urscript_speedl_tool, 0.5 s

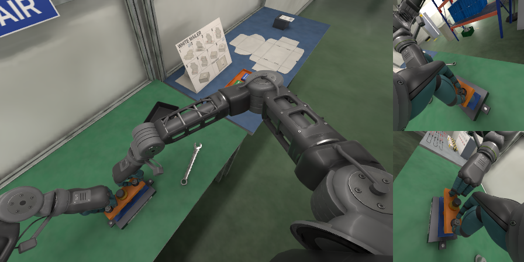R -219 584 176, 1 100 0, -92 1 -39, 10, tips 15 29 124, 16 65 125, 7 44 73, -10 40 65. L -287 584 91, 0 100 0, -93 0 -37, 11, tips 14 -28 124, 15 -65 125, 7 -44 69, -10 -40 63. Base. Camera 702, 0 83 55, 100 0 0

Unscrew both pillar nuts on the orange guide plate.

speedl(in_tool([-0.005, -0.001, 0.001, 0.00, 0.01, 1.78]), a=5) # right
rq_move(227) # right
set_thumb([0.000, 0.000, 0.000]) # right
set_index([0.000, 0.000, 0.000]) # right
set_middle([0.000, 0.000, 0.002]) # right
set_ring([0.000, 0.000, 0.000]) # right
speedl(in_tool([0.001, 0.000, 0.001, 0.00, -0.01, 1.77]), a=5) # left
rq_move(227) # left
set_thumb([0.000, 0.000, 0.000]) # left
set_index([0.000, 0.000, 0.000]) # left
set_middle([0.001, 0.001, 0.006]) # left
set_ring([0.000, 0.000, 0.002]) # left
set_base([0.000, 0.000, 0.000])
